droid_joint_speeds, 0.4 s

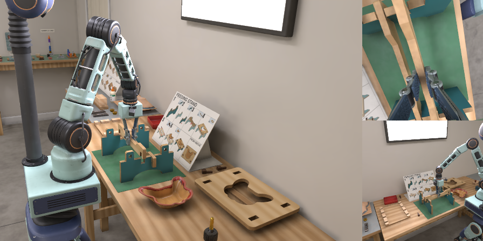R joints -25 23 22 117 -12 42 -37, 339 291 126, 1 0 -100, -100 -3 -1, 14. Torso joints 405. Base. Camera -120 -1078 768, 43 83 -35, 89 -45 4

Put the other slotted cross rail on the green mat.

[-0.06, 0.16, -0.06, 0.04, -0.10, -0.19, 0.08, 1.00, 0.000, 0.000, 0.000, 0.000]
